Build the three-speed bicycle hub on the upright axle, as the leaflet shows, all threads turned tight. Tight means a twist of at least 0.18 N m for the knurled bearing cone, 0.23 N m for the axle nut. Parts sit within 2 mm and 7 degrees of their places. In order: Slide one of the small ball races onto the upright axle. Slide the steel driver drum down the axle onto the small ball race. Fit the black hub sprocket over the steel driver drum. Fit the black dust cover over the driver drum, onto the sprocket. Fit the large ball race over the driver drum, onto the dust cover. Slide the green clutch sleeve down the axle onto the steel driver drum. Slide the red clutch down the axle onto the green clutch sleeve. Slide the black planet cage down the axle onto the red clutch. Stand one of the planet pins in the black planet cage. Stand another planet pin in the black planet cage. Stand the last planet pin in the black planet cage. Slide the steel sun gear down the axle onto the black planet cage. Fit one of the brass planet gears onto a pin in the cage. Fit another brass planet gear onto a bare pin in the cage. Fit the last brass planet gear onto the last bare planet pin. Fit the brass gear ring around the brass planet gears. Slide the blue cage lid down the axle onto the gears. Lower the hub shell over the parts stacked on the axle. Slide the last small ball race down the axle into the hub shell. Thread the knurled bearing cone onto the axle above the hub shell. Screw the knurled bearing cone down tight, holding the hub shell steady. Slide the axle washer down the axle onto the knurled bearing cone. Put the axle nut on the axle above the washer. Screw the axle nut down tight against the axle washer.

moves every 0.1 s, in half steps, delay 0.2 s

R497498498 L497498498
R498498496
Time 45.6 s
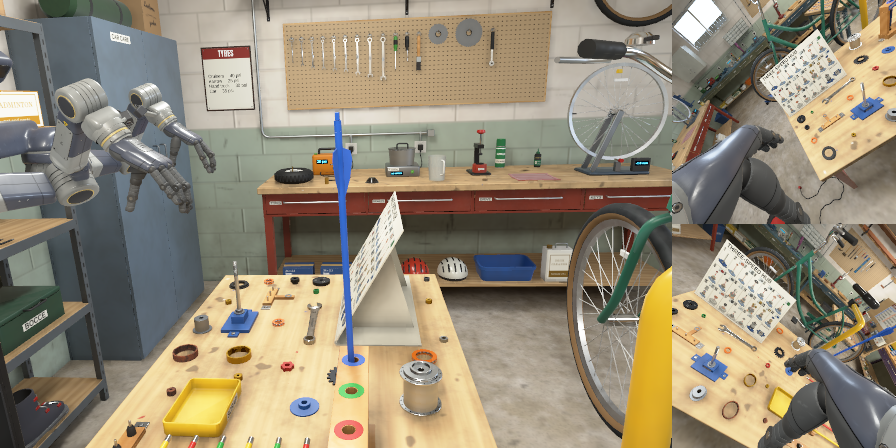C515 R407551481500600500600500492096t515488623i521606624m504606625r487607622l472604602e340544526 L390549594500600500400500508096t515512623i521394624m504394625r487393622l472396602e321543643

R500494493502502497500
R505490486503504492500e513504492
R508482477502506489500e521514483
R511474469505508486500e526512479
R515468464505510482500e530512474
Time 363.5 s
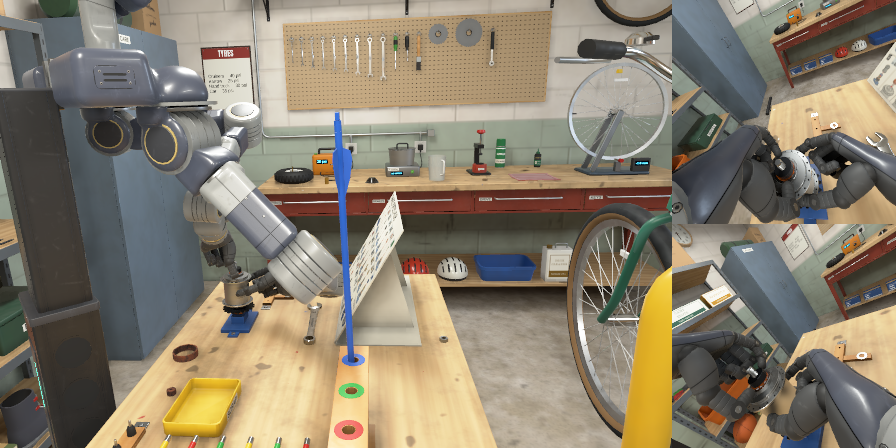C515 R437611518405529491490500600033t515514625i515579625m506545563r490543556l478542551e481567428 L433603518520598508536500407023t516479607i517427607m506456572r490460563l478460556e438518551

L498498499500402500500l500500502e484526545
L498500499500402500500r500500501e481516550
L498500499498404499500
L500500500498404499500e468518565
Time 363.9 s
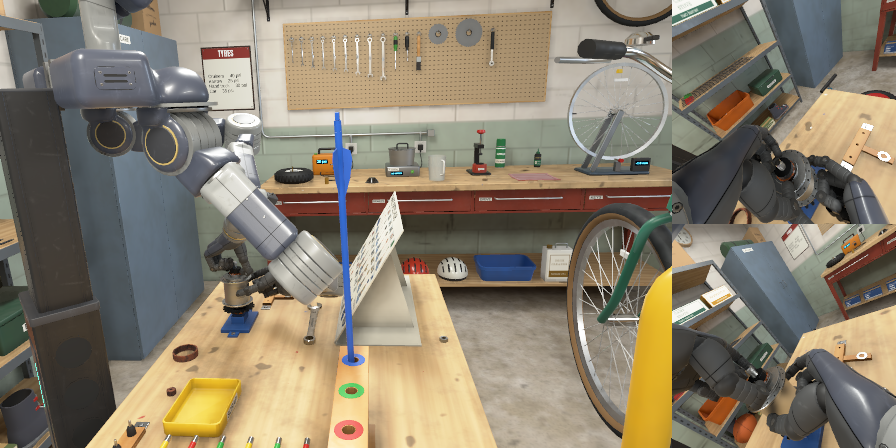C515 R437611518405529491490500600033t515514625i515579625m506545563r490543556l478542551e482567428 L433603518510598519589500455022t516479607i517427607m506457574r490459566l479461559e436523559

L499500502500402500500
L499500502500402500500e451514576
L499500502498404499500
L499498502498404499500e433510578
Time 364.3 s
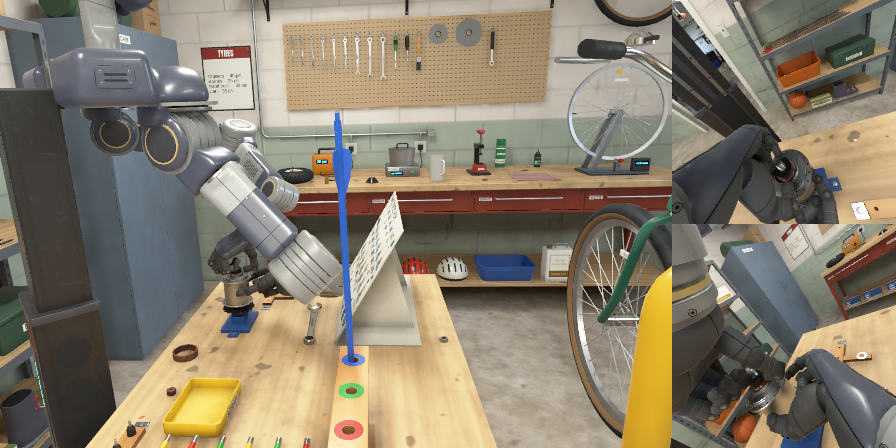C515 R437611518405529491490500600033t515514625i515579625m506545563r490543556l478542551e481567428 L433603518494598520596500529022t516479607i517427607m506457574r490460566l478461560e429527573

L498498503500404500500
L498500503500416500500e427502564
L496500502498432499500t501496499i500504500
L497498501498460499500t501495499i501505500
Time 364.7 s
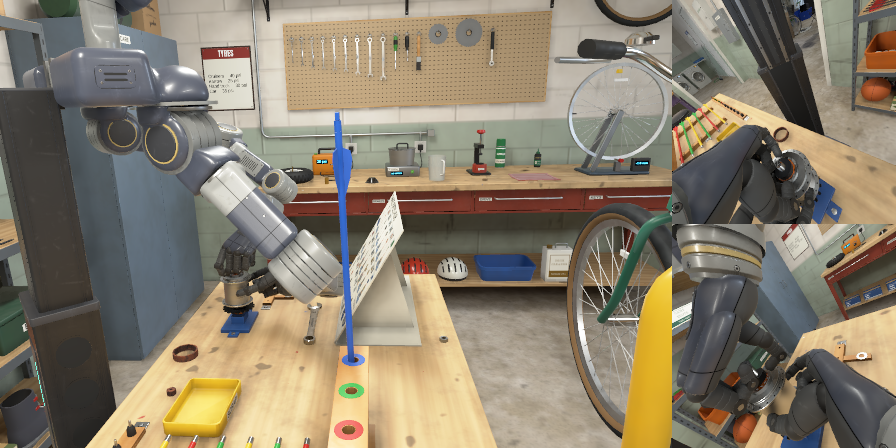C515 R437611518405529491490500600033t515514625i515579625m506545563r490543556l478542551e481567427 L433603518481598509544500590022t516479607i517427607m506457574r490460566l478461560e411530593

Lt501495500
Li501505500
Li500505500
Lt500503500
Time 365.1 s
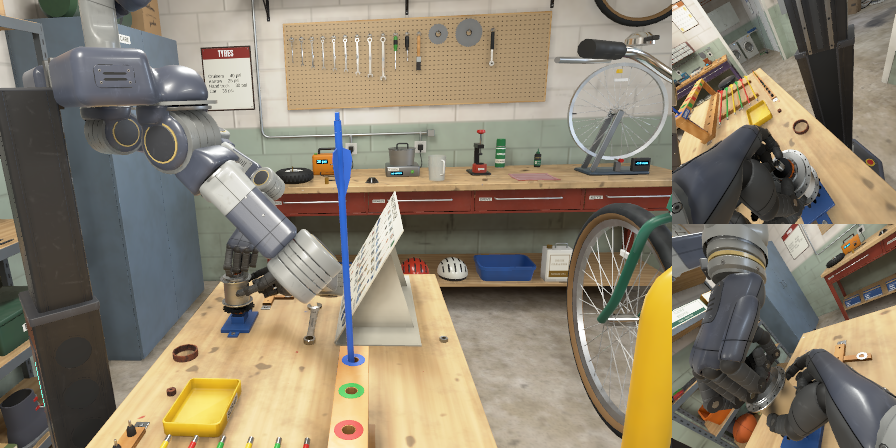C515 R437611518405529491490500600033t515514625i515579625m506545563r490543556l478542551e481567428 L433603518480598504520501598015t517475606i517432607m506457574r490460566l478461560e406530597

Lt500500499i500502499
Lt500492497i501508496m500500497r500500498l501499498
Lt501485494i503514492r500500497
Lt501483493i503516491m500500497l501499497
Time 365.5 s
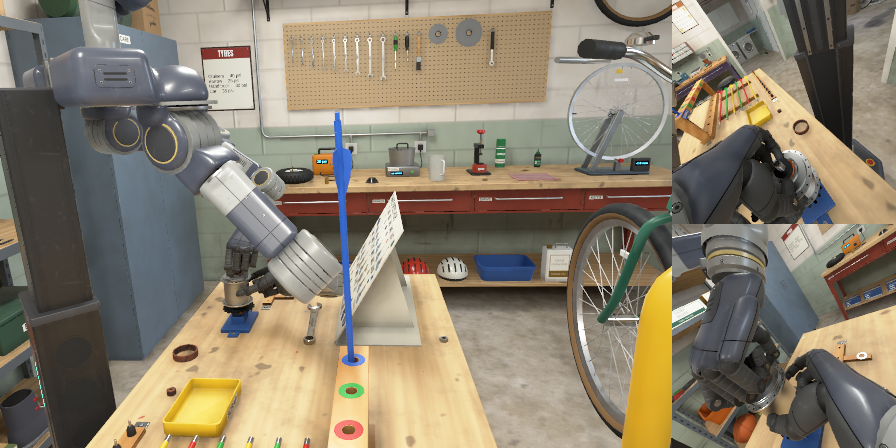C515 R437611518405529491490500600033t515514625i515579625m506545563r490543556l478542551e481567428 L433603518480598504521501598014t517475606i517435608m506457574r490460566l478461560e406530597

Lt502482493i504518491m500500497r500500497
L496500499501510498500m500500497r500500497l501500498
L496500499500522500500m500500497l500500498e522498486
L493500500502532501500m500500497r500500497l500500498
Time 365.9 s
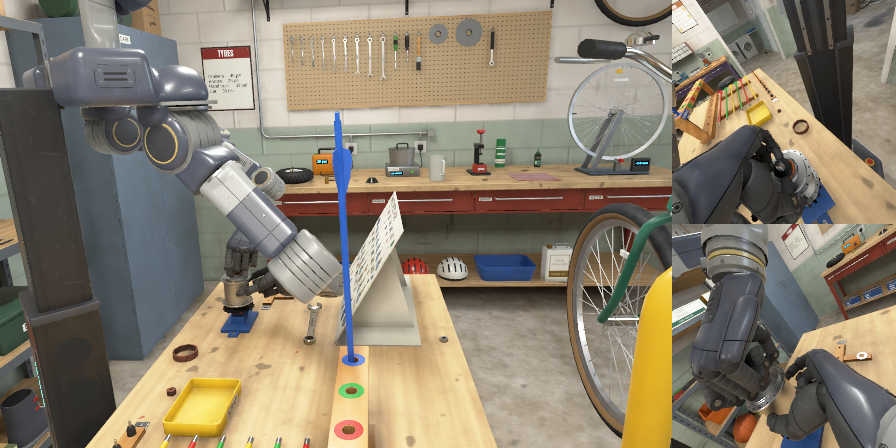C515 R437611518405529491490500600033t515514625i515579625m506545563r490543556l478542551e481567428 L434603518480598504521500598013t517474606i518434608m507457571r490459563l479460557e406530597

L490500500500536500500
L490500500500538500500t504483493i495518489m500500497r500499497l500499498
Rt501528494i504470493 L490500500500538500500e535496470
L490502500499538502500t506484492m500500497r500499497l500499498
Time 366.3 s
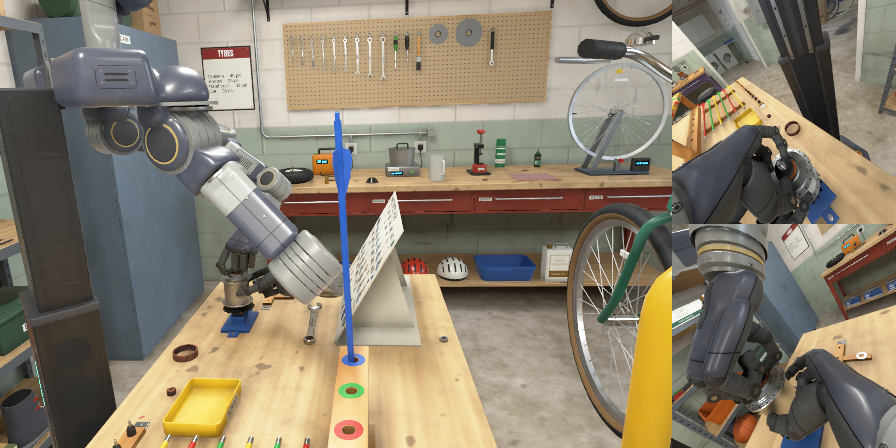C515 R437611518405529491490500600032t515515625i514579625m506545563r490543556l478542551e481567427 L434603518482598509540499592011t515472606i526435609m507457567r490460560l479460554e412530593

L490502500499538502500
L494500498500538500500
L492500497500538500500t507484492i491515489m500499499r500499499l500499499
L492502497500538500500e530494467
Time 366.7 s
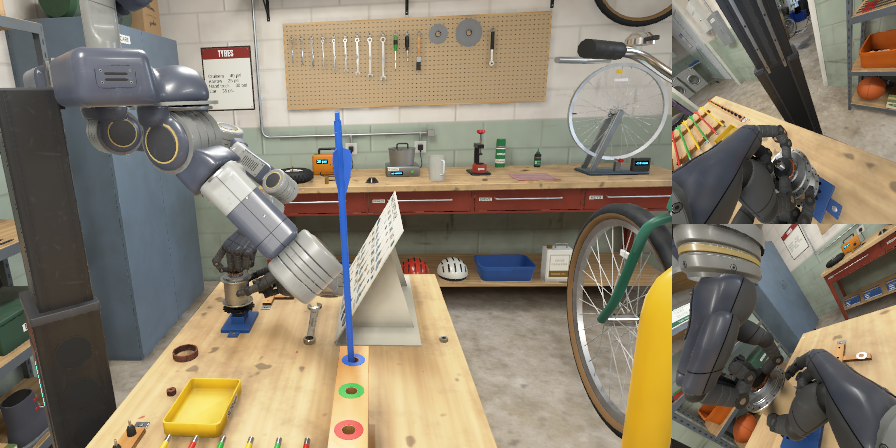C515 R437611518405529491490500600033t515514625i515579625m506545563r490543556l478542551e481567428 L434603518485598513564500577008t515471606i530439607m507457564r490459557l478459552e418529587

L492502497499538502500
L495502497500538500500t506484490i496518489m500499500r500499499
L495502497500538500500
L497502498500536500500i499517490e521498469
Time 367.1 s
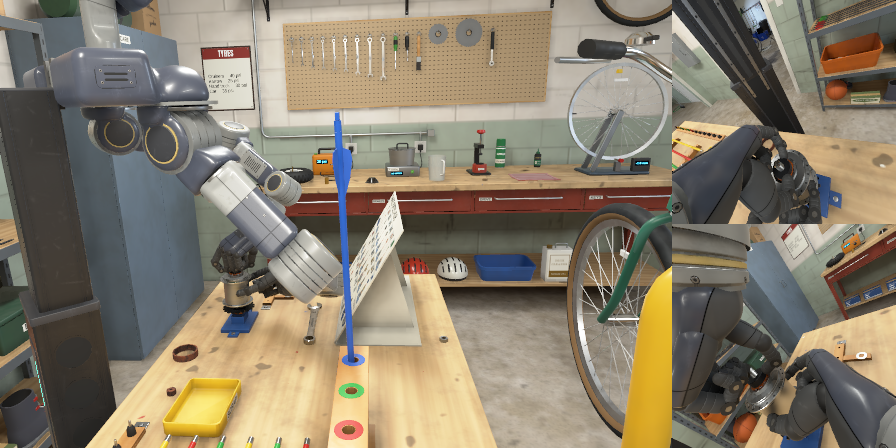C515 R437611518405529491490500600033t515514625i515579625m506545563r490543556l478542551e482567428 L433603518489598518585500552010t520471608i524436608m507456563r490458556l478458551e425528579

L499502497500536500500t498484491i502515493
L501500498501536498500
L501500498499536497500e518488473
L499500497499534497500
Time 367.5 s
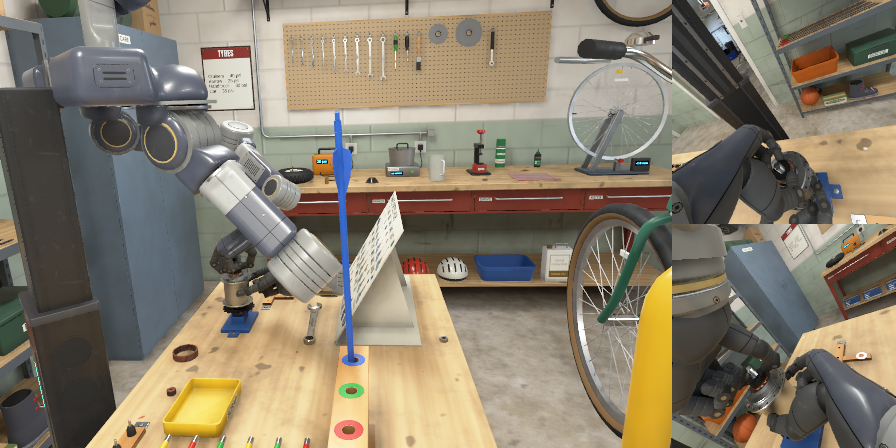C515 R437611518405529491490500600033t514514625i515579625m506545563r490543556l478542551e481566428 L433603518494598520596501527010t527471607i518437606m507455563r490457556l478458551e429528572

L499500497501528498500
L499500497500516500500
Lt494485492
hold
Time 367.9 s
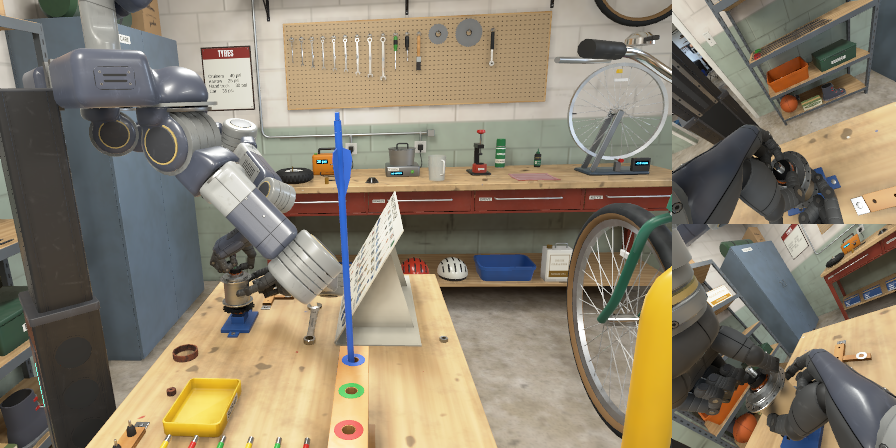C515 R437611518405529491490500600033t514514625i515579625m506545563r490543556l478542551e482567427 L433603518499598521600500505010t527471607i518437607m507455563r490457556l478458551e432526568

hold
Lt497492497i501508497
Lt501500500i500501500
Lt501502500i500499500
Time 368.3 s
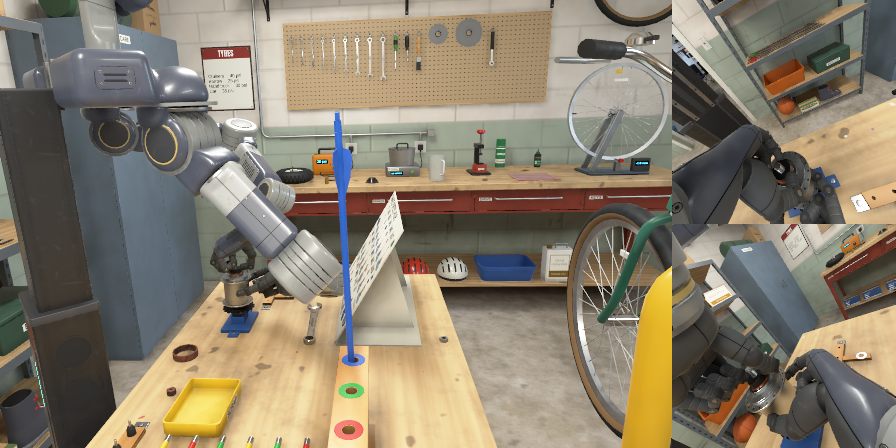C515 R437611518405529491490500600033t514514625i515579625m506545563r490543556l478542551e482567427 L433603518498598521600501504010t526471607i518437607m507455563r490457556l478458551e432526568

Lt501503500i500497500
Rt503528494 Lt500504500i500496500
L498500499t497507500i499492500m500501503r500501502l500501501
Lt493505500i498492500m500501507r500503503l501502505
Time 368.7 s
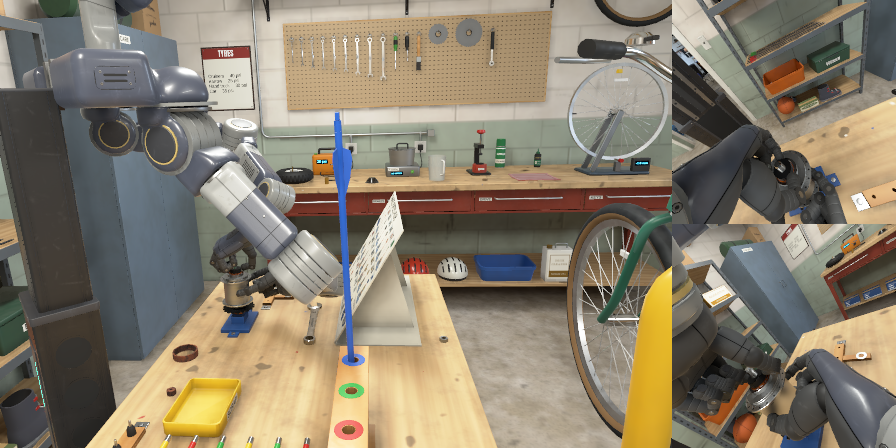C515 R437611518405529491490500600033t514515625i515579625m506545563r490543556l478542551e482567427 L433603518499598521600500504014t527474607i518435607m507455563r490457556l478458551e432526568

Lt492503499i499495500m500502507r500502506l500501503
Lt494500499m500501507r500501504l501502505
Lt496499500i500501501m500500505r500500503l501501504
L497500501500488500500r500500502l501501504
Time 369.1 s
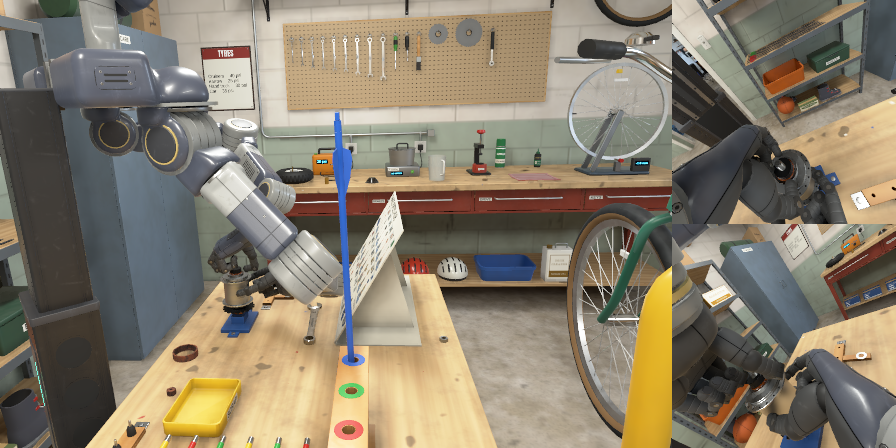C515 R437611518405529491490500600033t515514625i515579625m506545563r490543556l478542551e482567427 L433603518499598521600500504022t520479607i517427607m507457570r490460560l478460555e432526568

L497500501501466498500r500500502l500500502
L497498501501450498500t499500500r500500502l500500502e479506534
L497498501498446499500r500500502
L498500499498458499500t500495500i501505500r500500503
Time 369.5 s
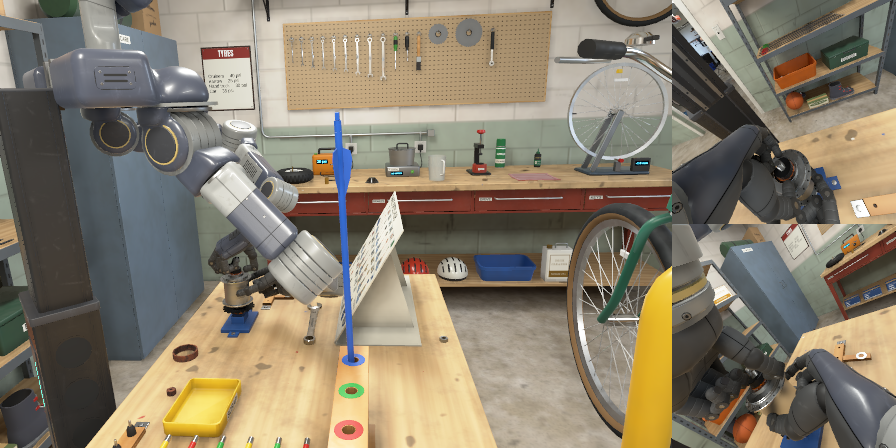C515 R437611518405529491490500600033t515514625i515579625m506545563r490543556l478542551e481567428 L433603518495598521597500526021t517478607i517428608m507456574r490460563l479461559e429527573

L498500499500480500500e490502515
Li501505500
L497500501500500500500t500497498i500504498
Lt501491496i502511495m500500498r500500497l500500498
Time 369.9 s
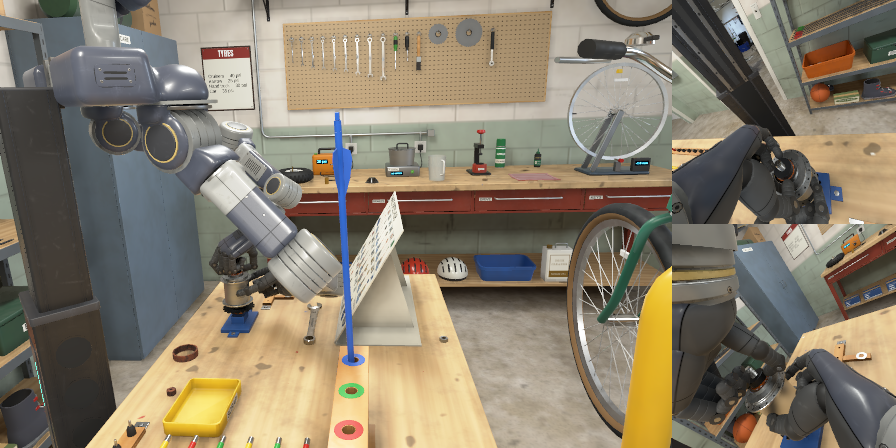C515 R437611518405529491490500600033t515514625i515579625m506545563r490543556l478542551e481566428 L434603518491598519590500544019t517477607i517430609m507456574r490460566l479461560e426528577

Lt502484493i503517491m500500497l501500497
L497500501500504500500t502481493i503518491m500500497
L496498499500514500500i503519491m500500497r500500497l501499497
L494498501500522500500m500500497
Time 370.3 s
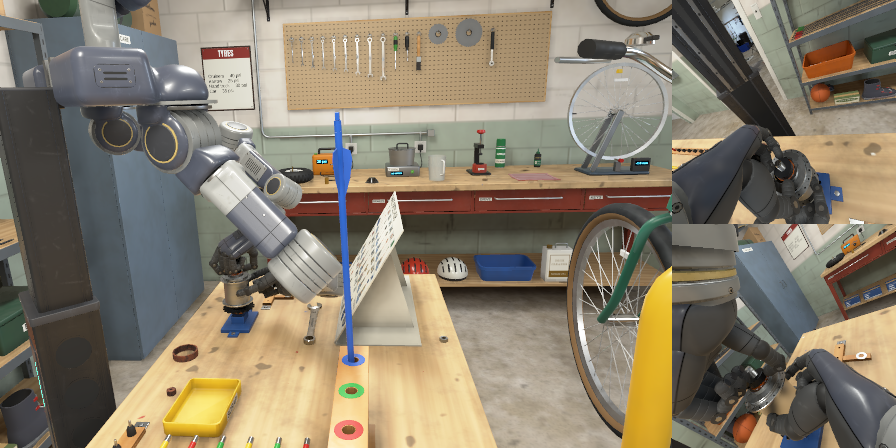C515 R437611518405529491490500600033t515514625i515579625m506545563r490543556l478542551e481566428 L433603518491598519590500543019t517477607i517430608m507456571r490460563l479461557e426528577

L494500501500528500500m500500497r500500497l500500498e516494477
L494500501500532500500m500500497r500500497l500500498
L494500501500532500500
L494498501500532500500t500484493i503514493m500500497r500499497l500499498
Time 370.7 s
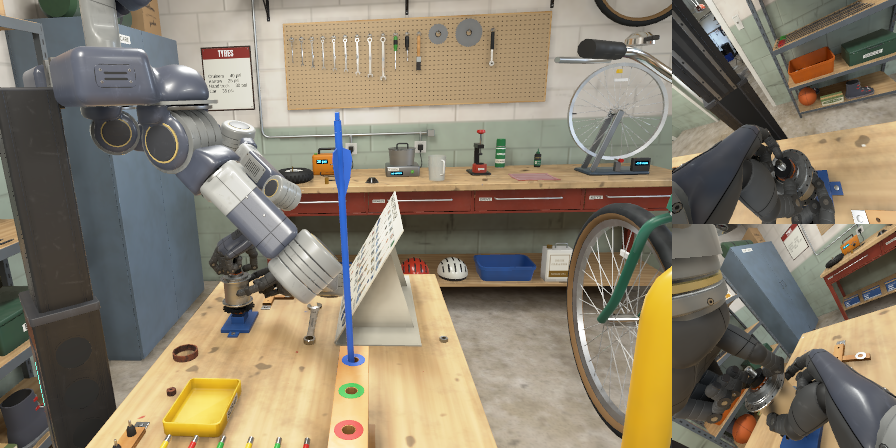C515 R437611518405529491491500600032t515515625i515579625m506545563r490543556l478542551e481566428 L433603518494598520596500528018t520476607i517431608m507456568r490460561l479460555e429528573

L494498501500532500500m500500497l500499498e514492476
L494498501500530500500i503515493l500499498
L494500501500526500500m500499498r499499498l500499498
L494500501500518500500
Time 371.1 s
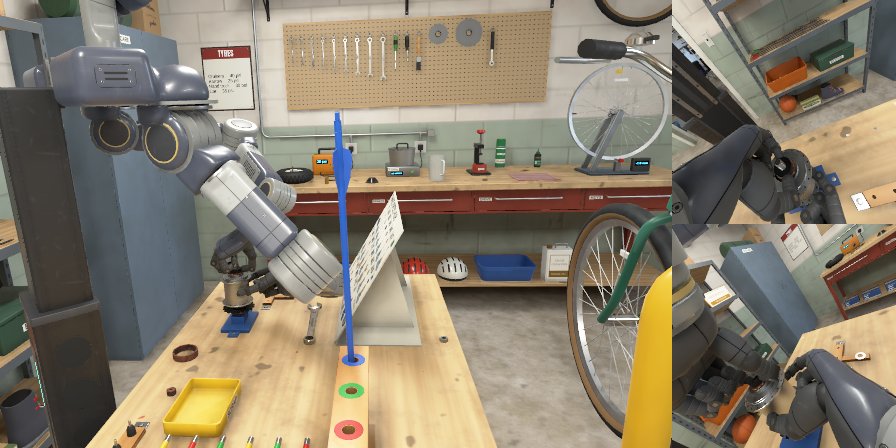C515 R437611518405529491491500600032t515515625i515579625m506545563r490543556l478542551e481566428 L434603518500598521600500501011t520472606i518435607m507456564r491459557l479459552e432526568

hold
Lr500498499
hold
hold
Rt501514498i501485498 Lt499492497i501508497r500501500
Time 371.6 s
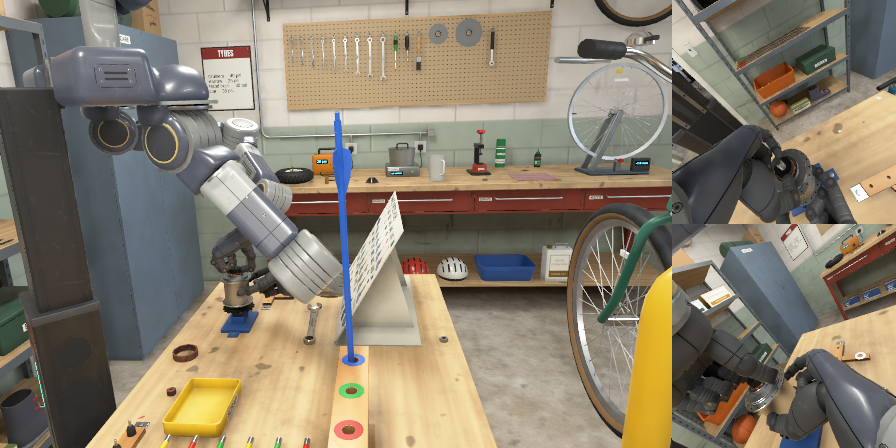C515 R437611518405529491491500600032t515515625i515579625m506545563r490543556l478542551e481566428 L434603518502598520600500494012t520472606i518435607m507455563r490457556l478458551e433526566

Rt501500500i500499500 Lt500500499i500501500
Rt500498500i500501500 Lt500502500i500499500
Rt500497500i500502500 Lt500503500i500497500
Rt500497500i500503500 Lt500504501i500495500
Rt500493500i500505500m500499503r500499502l500499501 Lt499506501i500492500m500501503r500501502l500501501
Rt500495500i501505500m500499506r500500504l501497503 L494498501t498505500i499491501m500500506r500501503l501503503
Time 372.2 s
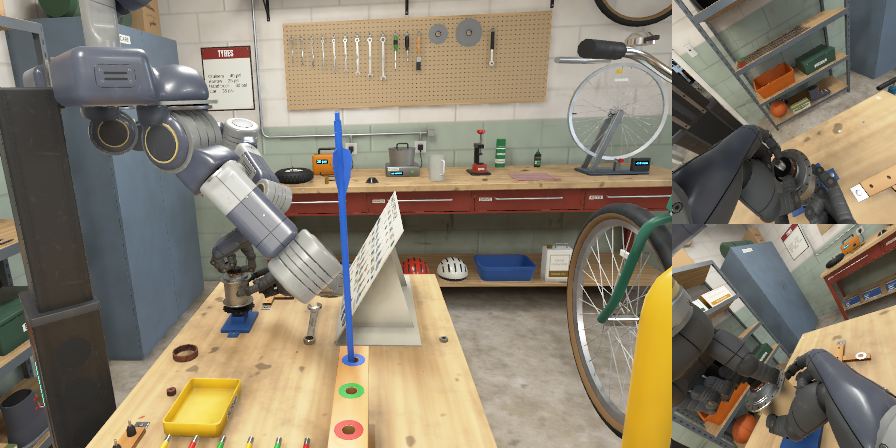C515 R437611518405529491490500600036t515512625i514582625m506545563r490543556l478542551e481566428 L434603518502598520600500494014t520474606i518435607m507455563r490458556l478458551e433526566

Rt500498500i501503500r500499504l500499504 Lt496504500i498490502m500500506r500501507l500502505
Ri500499500m500500506r501497504l501499503 Lt498500499i498489502m500500506r500501506
Ri500498500m500500506r500497504l500501504 Li498489503m500501505l500500502
R494498501500502500500r500499504l501499504 L490498500502488501500t500499500i498488503m500501504r500500502l501500502
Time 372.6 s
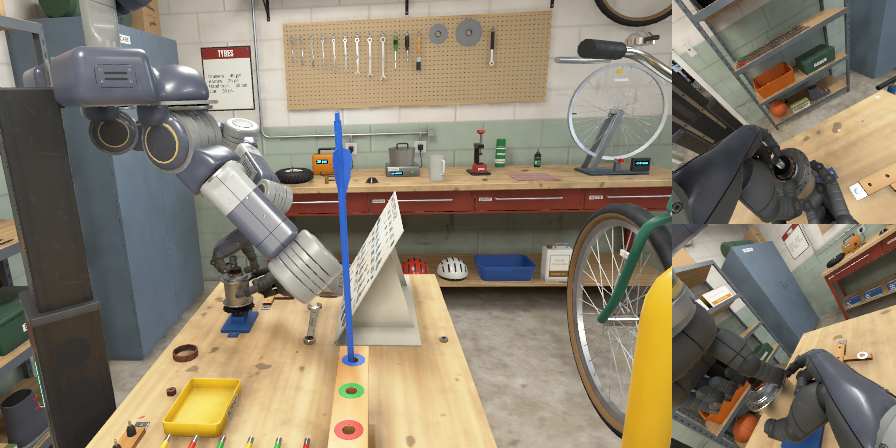C515 R437611518405529490490500599043t515507625i515587625m506544568r490543559l478539554e481567428 L434603518502598520600499493020t518480607i518433606m507456568r490459559l479461554e433526566

R493500500500506500500r500501504l501499504 L493498500503468499500i499492502m500500503r500500502e492504516
R494500498500506500500r500500502 L500500500501454498500i501503499r500500502
R496500499500504500500r500500502 L502500501500450500500i501506499r500500502l500500502e480504537
R496500499500504500500t500504500i500495500 L500500500500462500500t500495500i500504499l500500502
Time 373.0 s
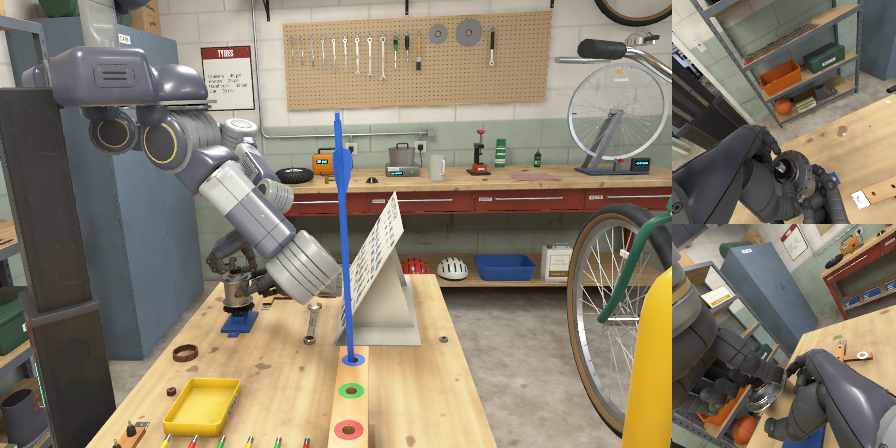C515 R436611518405529492492500600042t515508625i515585625m506544574r490540564l479539558e480567427 L433603518499598521600500505024t517479606i516422609m507457573r490460564l479461557e432527568

L500498500500482500500t500496500i500505500l500500502
Ri500495500 Lt500498500i500505500
Rt500503500i500499500 L496500499t500505500i501505500
Rt501512499i501486499m500500499r500500499l500500499 Li501505500
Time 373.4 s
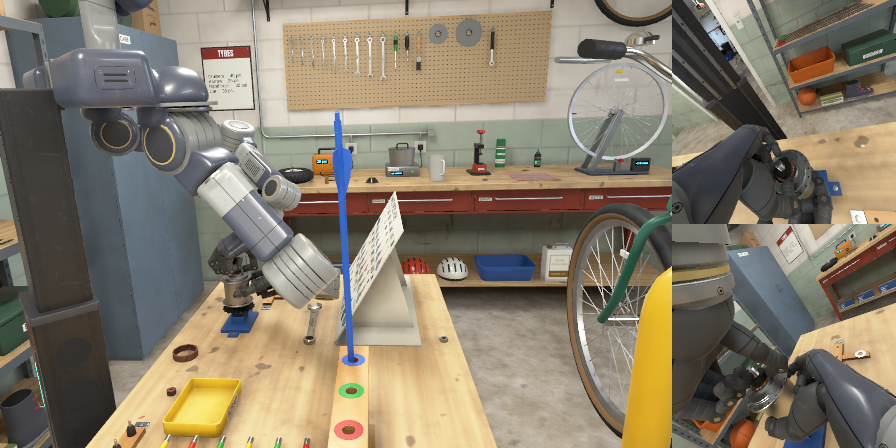C515 R436612518404529495495500600037t515510625i515582625m506544574r490540566l479539559e479567425 L434603518493598520595500532018t517475606i517428608m507456574r490460566l479461559e429527574

Rt502526496i503472495m500500497r500500497l500500498 Li501505500
Rt503537491i504461489l501500497 Li500505500
Rm500500497r500500497 Li500505500
Rt503539489i505460488m500500497r500500497l501501497 Lt500495499i501504498m500500499l500500499
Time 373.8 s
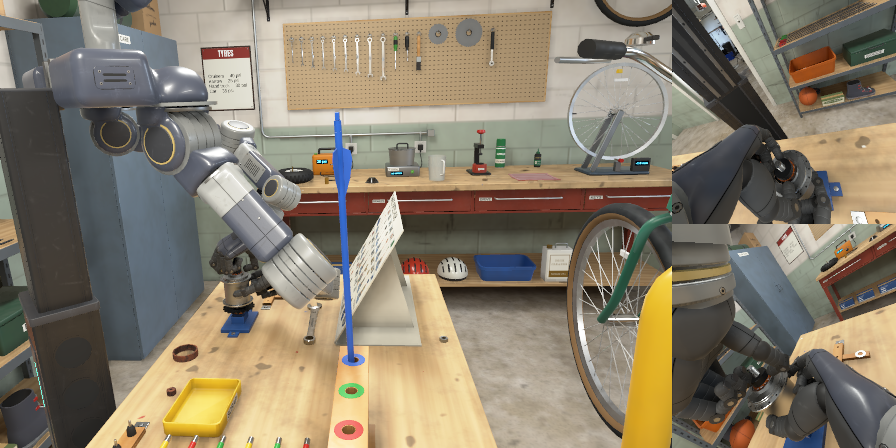C515 R436612518404529495495500600035t515513624i515581625m506544573r490540565l479539559e479567425 L433603518493598520595500532020t517480607i518434608m507456574r490460566l479461559e429528574

Rm500500497r500500497 Lt500488497i502510494m500500497r500500497l500500498
Rm500500497r500500497l500500498 Lt501481494i503516490l501500497
Rm500500497r500500497l500500498 Lt502482494i504518490m500500497r500500497
Lt502480493i504521489m500500497r500500497l501499497
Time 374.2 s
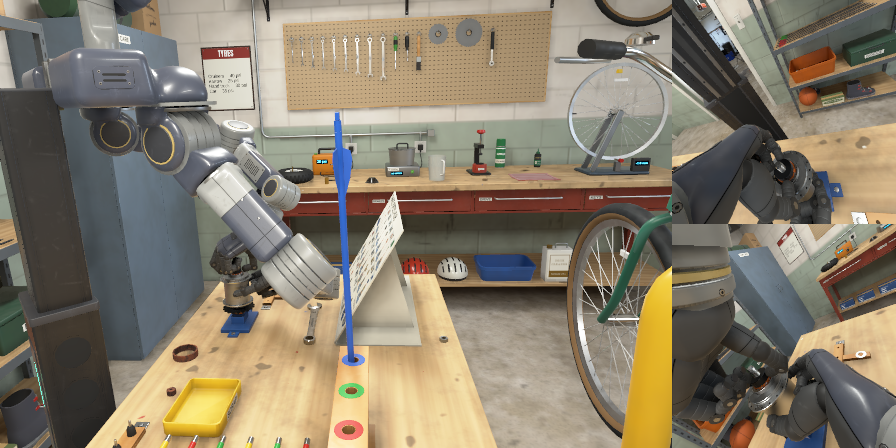C515 R436611518404529495495499600033t514513624i513580625m506544568r490540561l479540555e479567425 L433603518493598520595500531015t517476606i518436607m507456572r490460564l479461558e429528574

Rm500500497r500501497l500501498 Lt502480492m500500497r500500497
L497502501498506499500i505522487m500500497l500500498
R497500501498498499500 L497502501500516500500m500500497r500500497l500500498
R497500501498496499500m500501498r499501499l500501499 L497502501500526500500
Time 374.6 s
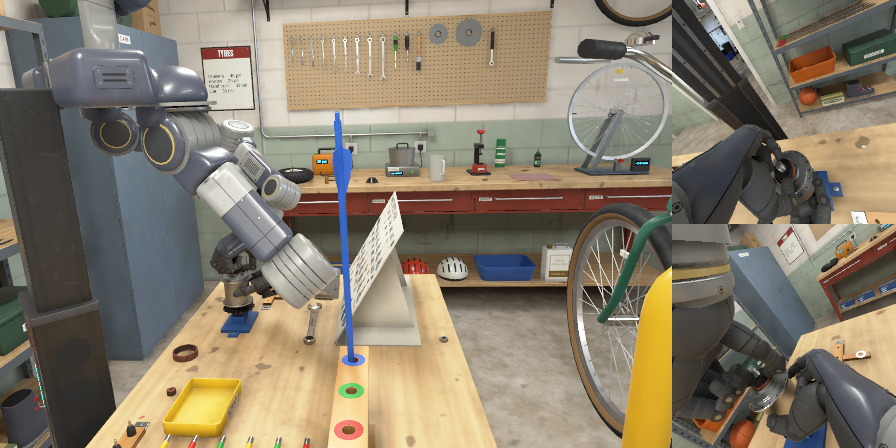C515 R436611518404529495495499600033t514513624i513580625m506544566r490540558l479540553e479567425 L433603518493598520595500531014t517475607i518435609m507456569r490460561l479460555e429527574

R497500501500494500500 L497502501500532500500m500500497r500499497l500499498
R497500501500494500500 L496502502500534500500e514492476
Rr500502499l500501499 L496502502500536500500
R497500501498496499500 L496502502500536500500t499481490m500499498r499499499l500499499
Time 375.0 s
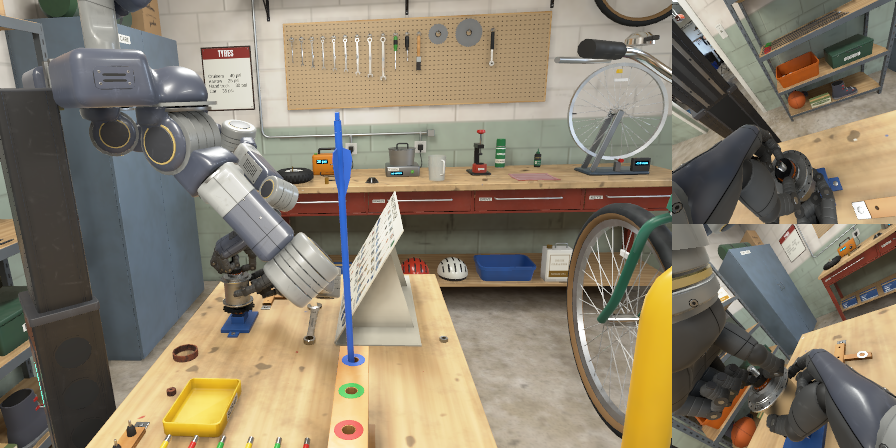C515 R436611518404529493492499600034t515513624i513580625m506545563r490541557l478541551e480567426 L433603518497598521599500515014t519475607i517435609m507456566r491460558l479460553e431527570

R497500501498494499500 L496502502500536500500
R496500502500494500500 L498502503500534500500e512490475
R497500501500494500500 L498502503502530501500t498481490r500499499
R497500501 L499502502501522498500
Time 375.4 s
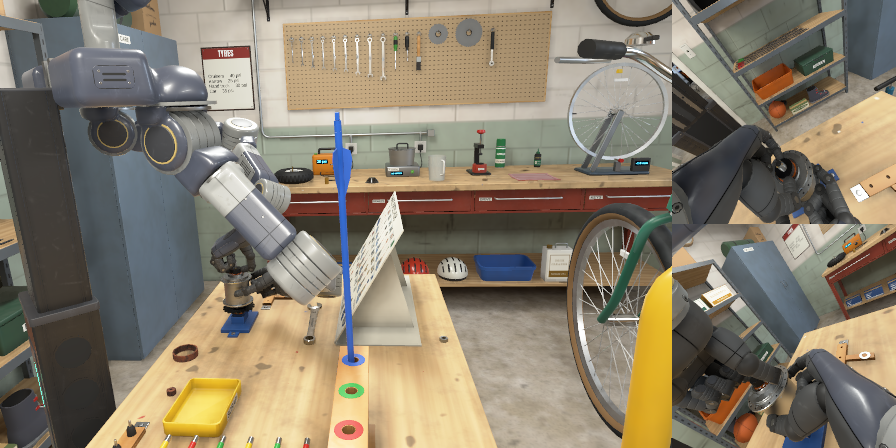C515 R436611518405529490489500599034t515513624i514580625m506545563r490543556l478542551e481567428 L433603518503598520599500489014t520475608i517435609m507455563r490458557l478459552e433526566

Rt502538489
L499502502500504500500
hold
hold
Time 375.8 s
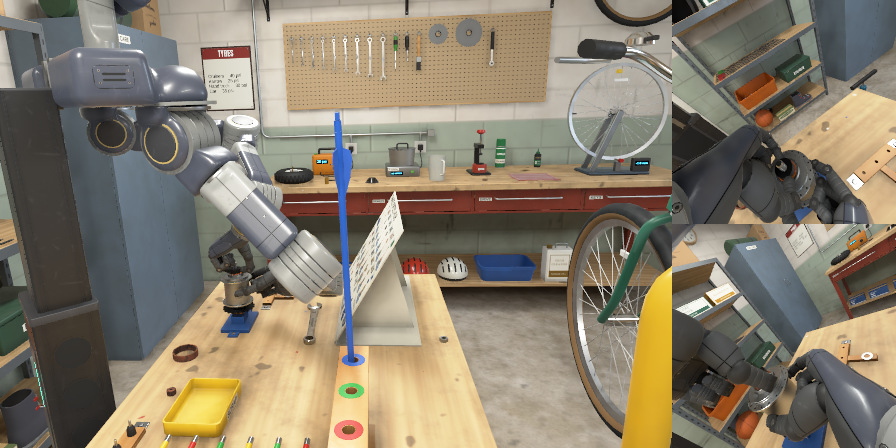C515 R436611518405529488487499599034t515513625i514580625m506545563r490543556l478542551e482567429 L433603518506598520596499474014t520474608i517435609m507455563r490458556l478458551e435524562

L499502502500510500500
L498502503500522500500
L498502503500530500500
L499502502500532500500t497481490r500499500
